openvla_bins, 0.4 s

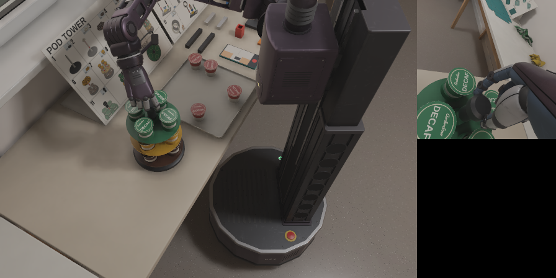R -156 -88 986, 1 55 84, 39 77 -51, 8, tips -1 25 105, 28 54 105, 6 38 59, -8 35 52, -18 34 47. Base. Camera 999, 0 -55 -83

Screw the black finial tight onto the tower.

128 128 128 128 128 128 0 131 127 126 126 128 127 128 128 128 128 128 128 128 128 128 128 128 128
